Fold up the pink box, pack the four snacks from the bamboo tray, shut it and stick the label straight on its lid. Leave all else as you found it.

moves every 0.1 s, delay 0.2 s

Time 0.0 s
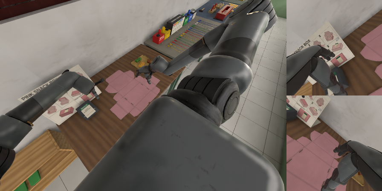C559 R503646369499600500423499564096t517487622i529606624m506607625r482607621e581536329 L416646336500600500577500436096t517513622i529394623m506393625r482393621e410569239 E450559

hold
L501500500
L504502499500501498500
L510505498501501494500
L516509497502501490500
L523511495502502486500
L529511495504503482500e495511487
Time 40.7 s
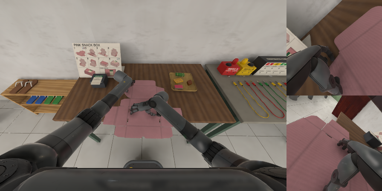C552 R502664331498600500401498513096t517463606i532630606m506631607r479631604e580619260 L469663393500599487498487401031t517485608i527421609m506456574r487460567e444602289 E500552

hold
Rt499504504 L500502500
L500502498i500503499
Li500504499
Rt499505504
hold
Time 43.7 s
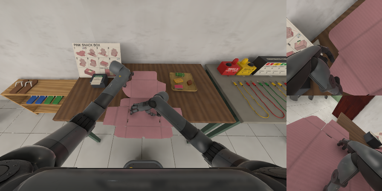C552 R502664331498600500401498513096t517463606i532630606m506631607r479631604e580619260 L469641387500599488498488401027t517485608i526428607m506456574r487460567e438604286 E500552

L501523509i500501501
L501519506i500501501
Li500501500
Li500501500
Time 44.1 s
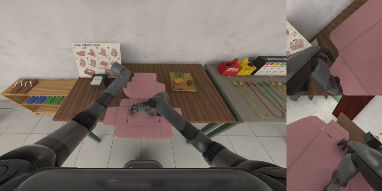C552 R502664331498600500401498512096t517463606i532630606m506631607r479631604e580619260 L469648390500599487498487401028t517485608i526426609m506456574r487460567e440603287 E500552

Li500501500
L501503501i500501500
L502506504i500501499
L503512509499501500500i500501499
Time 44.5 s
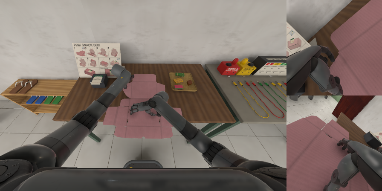C552 R502664331498600500401498513096t517463606i532630606m506631607r479631604e580619260 L469649390500599487498487401029t517485608i527424609m506456574r487460567e440603287 E500552

Rm500492504 L503516511
L502518510i500500499
L501518508i500499500
L500519506i500498500
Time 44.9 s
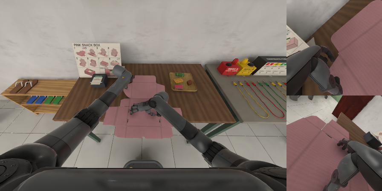C552 R502664331498600500401498513096t517463606i532630606m506631607r479631604e580619260 L470654393499599486497486401029t517485608i527424609m506456574r487460567e444601290 E500552

L499514505
L500507503
hold
Rm500492505 L500502501
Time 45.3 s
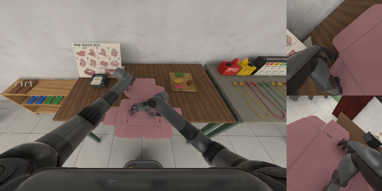C552 R502664331498600500401498513096t517463606i532630606m506631607r479631604e580619260 L470659395499599486497486401030t517485608i527423609m506456574r487460567e446599291 E500552

Rt500507505
L498504499
L496507495499499500500
L496507491
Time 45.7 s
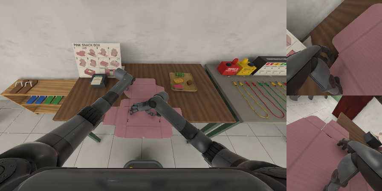C552 R502664331498600500401498513096t517463606i532630606m506631607r479631604e580619260 L470660394499599486497486401030t517485608i527422609m506456574r487460567e445600291 E500552

L498504490
L499502489
L499498491i500501500
Rt500507506 L499497494
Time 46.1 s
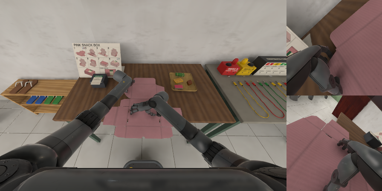C552 R502664331498600500401498513096t517463606i532630606m506631607r479631604e580619260 L469661390500599486498486401030t517485608i527421609m506456574r487460567e443603288 E500552

Li500502500
hold
hold
R504495501499501500500t500506505i500497503m500493505r500497503 L500502500i500504500
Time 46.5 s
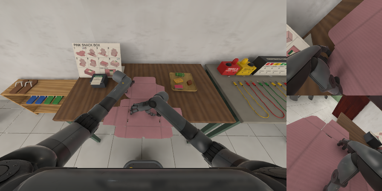C552 R502664331498600500401498512096t517463606i532630606m506631607r479631604e580619260 L469660388499599486498486401031t517485608i527420609m506456575r487460567e441605285 E500552

R511490500499503500500t500508508i499491508m500490509r501491508
R527489499499507500500t500511508i499489509m500489509r501488510 L500501500500500499500
R543490496500511500500t500512507i499488509m500489509r501487509
R550490495500514499500t500511506i499488508m500487508r501487508 Lm500500501
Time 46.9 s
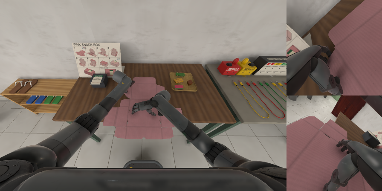C552 R508660330498600499402498517096t517471614i531622613m506622616r480623611e584618256 L469660387500599485498485401029t517485608i527423609m506456575r487460567e442606284 E500552

R551491495500514499500i499489507m500487506r501488507 L502499500
R551492496500514499500i499488506m500487503r501489505e520496470
R550493496499514499500t500502500i499488504m500488501r501489502e517496471 L500501500i500500499
R549492496499514499500t500502500i499489502m500494500r501489501e516494473 Li500499499
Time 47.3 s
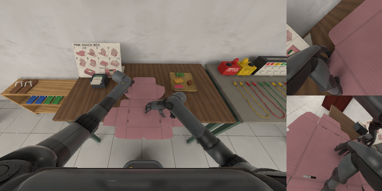C552 R530656329499600500407499538096t517482620i529608622m506605624r482607621e594617243 L469660387500599485498485401029t517485608i527423609m506457575r487460567e441605284 E500552

R551492496500514499500t500503501i499492500m500495500r500495500e515492474 L499500500
R551492496500514499500t500507503i500496500m500496500r500495500e513492475
R548494497500513499500t499509503i500498500 L500500500
R539500497500511499500t499509502r500498500 Li500499500
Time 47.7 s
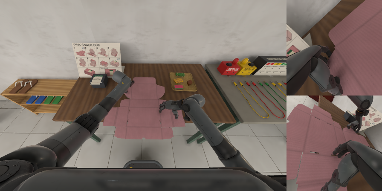C552 R552653327499600499417500556093t517486621i528595624m506596624r483597621e601614232 L469660387500599485498485401030t517485608i527423609m506456575r487460567e441606284 E500552

R528507498499508499500t500507501 Lm500500499
R515512499t500508502i500497501m500498501
R504513500t500504500i500500501m500500501
R499509500t500502500i500501500m500501500
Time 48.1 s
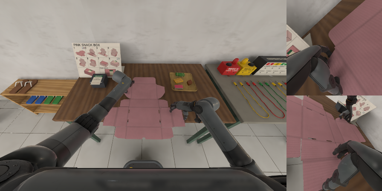C552 R564655326500600499425501566081t517497624i528594625m506595625r483595621e603612226 L469660387500599485498485401030t517485608i527422609m506456575r487460567e441606284 E500552

hold
R500500499
hold
hold
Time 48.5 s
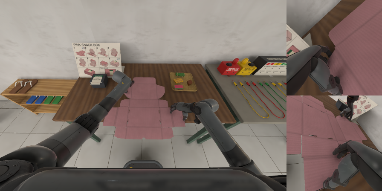C552 R564657326500600499425501566080t517499624i528595625m506595625r483595621e602613226 L469660387500599485498485401030t517485608i527422609m506456575r487460567e441606284 E500552

hold
hold
hold
Lm500499501
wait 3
R500502500
R500504500 Li500501500m500501500
R500506500
R500507500
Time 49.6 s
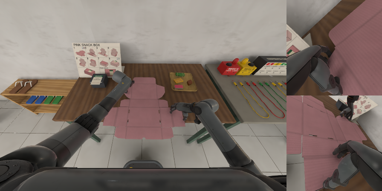C552 R564658326500600499424501565080t517499624i528595625m506595625r483595621e602613226 L469660387500599485498485401031t517485608i527422609m506456575r487460567e441606284 E500552

R500508500
R501510499 Lm500500499
R501510499m500501501
R501510499
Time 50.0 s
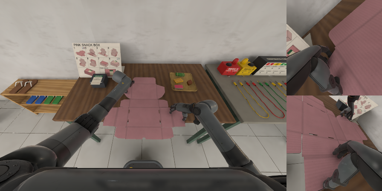C552 R564659327500600500424500565079t517499624i528595625m506594624r483595621e602613226 L469660388500599486498486401030t517485608i527422609m506456575r487460567e441606285 E500552

hold
R502510499498501499500m500502502
Rm500503502
hold
R502511499 L501496499
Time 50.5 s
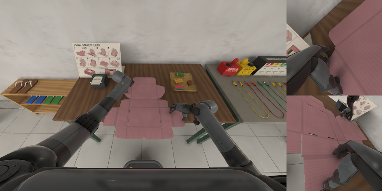C552 R564659327499600501425499566079t516498624i528595625m506594624r483595621e602613226 L469660388500599486498486401030t517485608i527422609m506456575r487460567e442606285 E500552

R502513499m500504502 L501487497
R502515499 L501480494500499500500
L501475492
R502516499m500506502 L501475492
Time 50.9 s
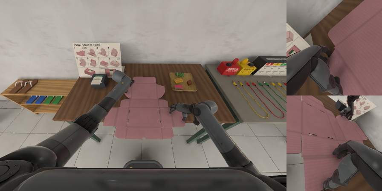C552 R564659327499600502425499566080t516498623i528595625m506593624r483595621e602613226 L469658387500599486498486401030t517485608i527422609m506456575r487460567e441606284 E500552

L501476492
R503516498m500507503 L501481495
Rt501502501m500508503 L501492499m500500501
Rt502502501 Li500503499
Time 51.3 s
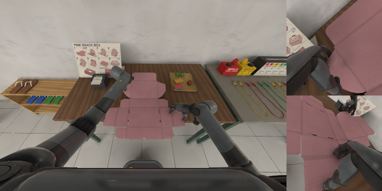C551 R564659328500600502425498566080t516497623i528595625m506592624r483595621e602613226 L469645383501599486499486401031t517485608i527421610m506456574r487460567e438608282 E500552

Rm500508502
Rt502502500m500509502
L500496500500504500500
R502517499m500510501 L499488495500511500500i500504499
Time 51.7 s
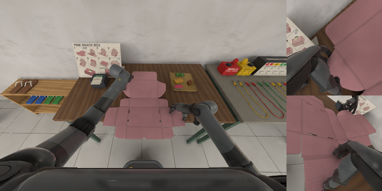C551 R564659328499600502424498566079t516498624i528595625m506593625r483595621e602613226 L469644382500599486499486401031t517485608i527421609m506457575r487460567e438608282 E500552

L497483492500516501500
Rm500510501 L496484492500519500500i500504498
Rt503502500m500510501 L495486494499519500500
Rm500511501 L496488495499519500500i500504498
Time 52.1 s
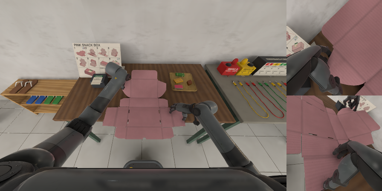C551 R564659328499600502424498565079t515498623i528595625m506594625r483595621e602613226 L467637379497599487479487403030t517485608i527421609m506457575r487460567e433608281 E500552

L496489495499520500500
Rt504502501 L496490495500520499500i500504499
Rm500511501 L497491495500519498500
L496492495499519498500i500503500
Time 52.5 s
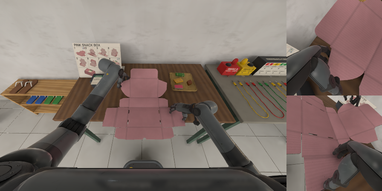C551 R564659328499600502424498565079t516499623i528595625m506594624r483595621e602613226 L465633376493599488455486412030t517485608i527422608m506456575r487460567e428606281 E500552

Rt505502501 L497492496499519497500i500502500
Rm500512501 L498493496500519496500
L498494495500519495500i500501500
Rt505501501 L498494494499519495500
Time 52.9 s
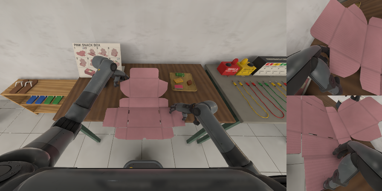C551 R564659328500600502424498565079t516499624i528595625m506594624r483595621e602613226 L464628372494599490429489431029t517485608i527424608m506456575r487460567e423603282 E500552

L499494495498519495500i500500501
Rt506501500m500513501 L499496495498518495500
L499497494498518495500
L500497494497519495500i500499500
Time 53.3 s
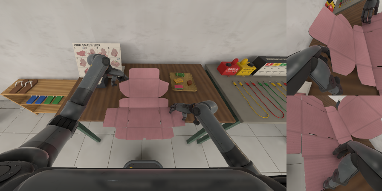C551 R564659328500600502424499565079t516499624i528595625m506594624r483595621e602613227 L463625369498600490413494451029t517485608i527423609m506456575r487460567e422602283 E500552

L502501494496519495500
Rm500513501 L505506495495518494500
L510517496495517495500
Rt502501501 L517530498495514497500
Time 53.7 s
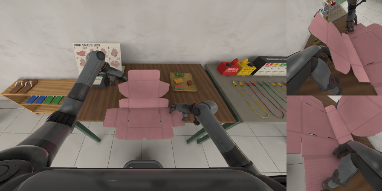C551 R564659328500600502424498565080t519498623i528595625m506595624r483595621e602613226 L464625365504599485402501479030t517485608i527422609m506456575r487460567e422598287 E500552

L521540498496510498500
L523543496499507499500
Rt501501500 L519534486504504501500i500499499
Rm500514501 L513517472511501501500
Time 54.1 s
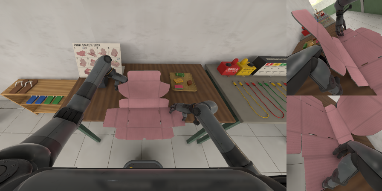C551 R564659327500600502424498565080t519499624i528595625m506595624r483595621e602613226 L471639362505598479400504496030t517485608i527422609m506456575r487460567e429598289 E500552

Rt500501500 L507503460514499501500
L503499455513498501500
Rt500501500 L502503455509498501500
Rt500501500 L501511457503497500500i500500501
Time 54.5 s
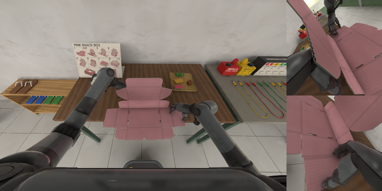C551 R565659328500600502425498566080t518499624i528595625m506595625r483595621e602613227 L475642348504600497400504496030t517485608i527422608m506456575r487460567e421611271 E500552

L501517463500496500500
Rt499501500 L500519473499496501500
L500514485i500500501
L500508495
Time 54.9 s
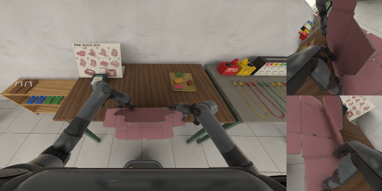C551 R564659328499600502425498566080t518499624i528595625m506595625r483595621e602613226 L475647332503600500400503491030t517485608i527422609m506456575r487460567e417616253 E500552

Rt499500500 L501504501500500500500
Rm500513500
Rt499500500
L500503503499500501500
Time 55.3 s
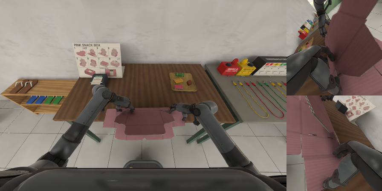C551 R564659327499600502425498566080t518499624i528595625m506596625r483595621e602613226 L475648330504600501401504490030t517485608i527422609m506456575r487460567e416617251 E500552

L499498508
Rm500512500 L497489516
Rt498500500 L493480528
L488475538499500500500
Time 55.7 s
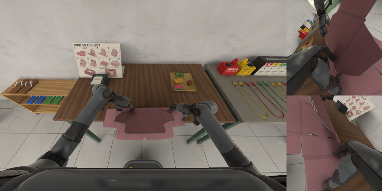C551 R564659328500600502425498566080t517499624i528595625m506596625r483595621e602613226 L474646332503600500401503490030t517485608i527422610m506456575r487460567e416616253 E500552

Rt498499500 L482476544497499500500
L476483545494497500500
Rm500512501 L470490540494496501500i500500499
L464494532496495501500
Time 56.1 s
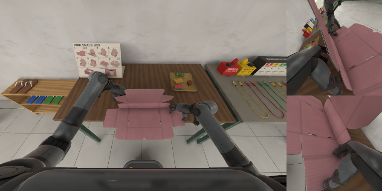C551 R564659327500600502425498566080t517499624i528595625m506596624r483595621e602613226 L468637346503600497401503489030t517485608i527422610m506456575r487460567e416612265 E500552

Rm500512501 L459497522498495501500e494489510
L454498513500496501500
L461496497501495501500
L476492475503494500500
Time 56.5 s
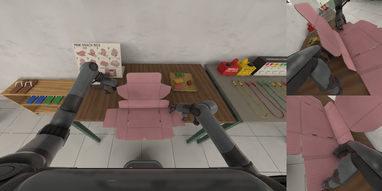C551 R564659327500600502425498566080t517499624i528595625m506595624r483595621e602613226 L449633357503600493402502482030t517485608i527422609m506456575r487460567e413604274 E500552

R502511500497499499500m500512501 L490489458504493500500
R501500500t498500500 L498487451504493500500
R494487501496495499500 L504491451503493497500
R484473503497489499500t501500500m500504500 L508499451503494494500
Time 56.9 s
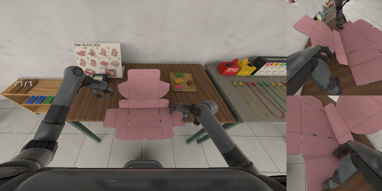C551 R565659327500600502425499566082t516498624i528595625m506598625r483595621e602613226 L442629343503600498404503473030t517485608i527422609m506456575r487460567e407607261 E500552

R480467503498486499500m500492500 L512507455504496492500e510515445
R481472501498486499500m500489499 L514514467503498492500
R488482501498490500500 L512514482502500493500
L507509494
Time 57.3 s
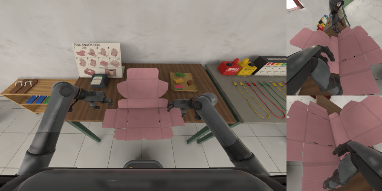C552 R557647327501600498414502551082t516498624i528595625m506599625r483595621e606611235 L446630322513599505407514466030t517485608i527422609m506456575r487460567e409615232 E500552

hold
Rm500499500
R499500499
hold
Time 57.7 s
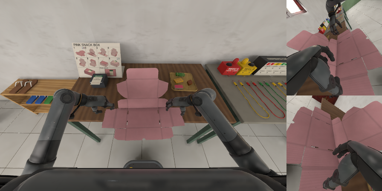C552 R556645327501600497412502548080t517498624i528595625m506596624r483595621e606610236 L448632320516598506407517467030t517485608i527422609m506456575r487460567e410615228 E500552

L500500500
L500499499
hold
hold
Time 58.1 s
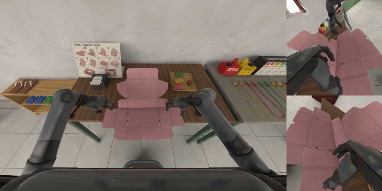C552 R556645327501600497412502548080t517498624i528595625m506595624r483595621e606610236 L448632320516598506407517467030t517485608i527422609m506456575r487460567e410615229 E500552

hold
hold
B496500500
B484500500
B468500500
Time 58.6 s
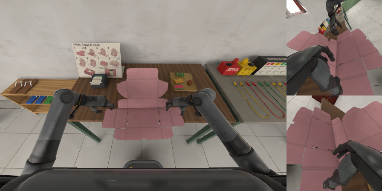C552 R556645327501600497412502548080t517498624i528595625m506595624r483595621e606610236 L448632320516599506407517467030t517485608i527422609m506456575r487460567e410615228 E500552

L500498495 B454500500
B448500500
B450500500
B459500500
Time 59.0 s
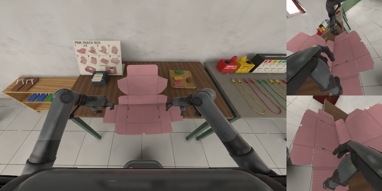C552 R556645326501600496412503548080t517498624i528595625m506595624r483595621e606610235 L448632319516599505407517467030t517485608i527422609m506456575r487460567e410615227 E500552

B474500500
hold
hold
hold
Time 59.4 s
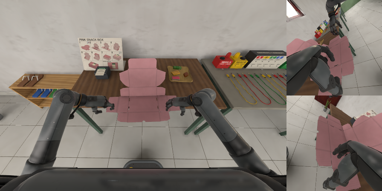C551 R556645328501600497412502548080t517498624i528595625m506595624r483595621e606610238 L448632320516598506407517467030t517485608i527422609m506456575r487460567e410616230 E500552

hold
hold
hold
hold
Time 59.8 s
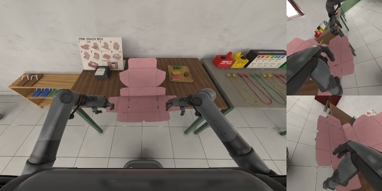C552 R556645327501600497412502548080t517498624i528595625m506595624r483595621e606610236 L448632320516599506407517467030t517485608i527422609m506456575r487460567e410615228 E500552

hold
Lt501500500i500499501
Lt517493504i501488505m500499509r500500503
Lt540469501i503468506m500482537r500497522
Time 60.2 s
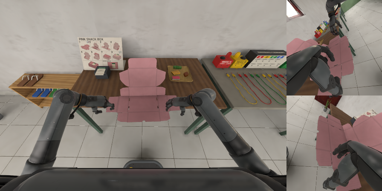C552 R556645327501600497412502548080t517498624i528595625m506595624r483595621e606610236 L448632320516599506407517467030t517485608i527422609m506456575r487460567e410615228 E500552

Lt549447488i505453497m500435547r498465550
Lt532434470i505456487m500403520r493414538
Lt503441465i503473485m500413486r492406506
Lt486462476r494438482
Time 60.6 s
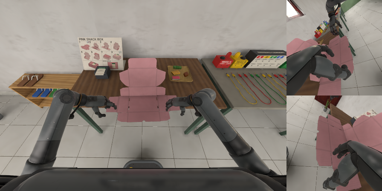C552 R556645327501600497412502548080t517498624i528595625m506595624r483595621e606610236 L448632320516599506407517467034t568447605i531379612m506415625r486442610e410615228 E500552

Lt488485492i501495495m500490492
Lt493499503i500502503m500515511
Lt493510512i499511510m500566520r503532517
Lt487516516i497524518m500600487r508584507
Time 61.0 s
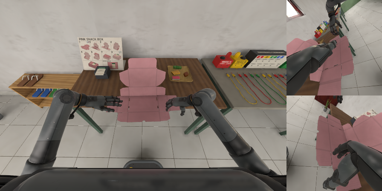C552 R556645327501600497412502548080t517498624i528595625m506595624r483595621e606610236 L448632320516599506407517467027t562400576i533360599m506352606r479361602e410615228 E500552

Lt478517513m500585452r508596465
Lt482513508m500539444r504561440
Li499508504
Lt496505502i499506503m500500489
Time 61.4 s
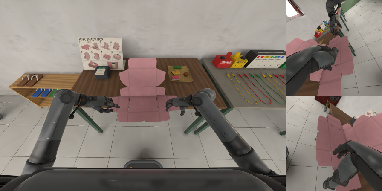C552 R556645327501600497412502548080t517498624i528595625m506595624r483595621e606610236 L448632320516599506407517467000t543417593i530383617m506459586r487458590e410615228 E500552

Lt497503502m500500496r500499495
Lt498501500e496497500
Le484489498
Le473481497
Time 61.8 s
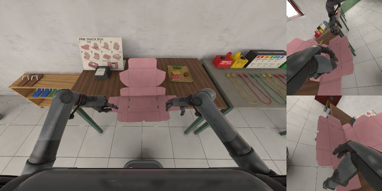C552 R556645327501600497412502548080t517498624i528595625m506595624r483595621e606610236 L448632320516598506407517467000t536423595i530390620m506460565r487463559e409615228 E500552

Le470476498
Le471473499
Le472471500
Le474471501
